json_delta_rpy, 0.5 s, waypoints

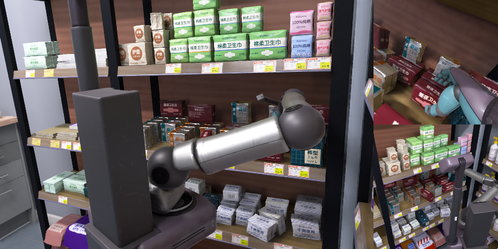R 632 44 994, 14 41 -90, 83 45 34, 68, tips 15 6 125, 21 88 126, 4 89 126, -12 89 122, -28 91 109. Base. Camera -391 -607 1330, 64 73 -25, 74 -67 -7

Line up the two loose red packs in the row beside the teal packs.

{"arm": {"position": {"x": -67.4, "y": -18.8, "z": 28.9}, "rotation": {"roll": -0.3, "pitch": -1.6, "yaw": -1.9}, "grip": 0.72, "thumb": {"thumb_x": 0.0, "thumb_y": -0.6, "thumb_z": 0.0}, "index": {"index_x": 0.0, "index_y": 0.4, "index_z": 0.0}, "middle": {"middle_x": 0.0, "middle_y": 0.4, "middle_z": 0.0}, "ring": {"ring_x": 0.0, "ring_y": 0.4, "ring_z": 0.0}, "little": {"little_x": -0.1, "little_y": 0.6, "little_z": -0.2}}, "base": {"forward": 0.0, "left": -0.1, "turn_left": 0.0}}
